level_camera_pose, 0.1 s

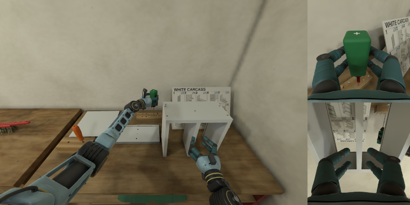R 206 442 345, -4 -1 100, -100 1 -4, 38, tips 19 -27 131, 19 27 131, -19 27 131, -19 -27 131. L 2 419 699, 56 18 81, 82 1 -57, 34, tips 20 22 129, 19 -29 131, -19 -28 131, -19 23 129. Base. Head 18 33. Camera 629, 0 55 84, 100 0 0
R552611336496499600400501496038t500500500i500500500m500500500r500500500 L501605425556518581582501443034t500500500i500500500m500500500r500500500 B500500500 E500500

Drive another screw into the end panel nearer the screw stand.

R552610336496499600400501496038t500499500m500501500r500499500 L500599425556518581582502443019t499461476i498558454m500558452r499448456
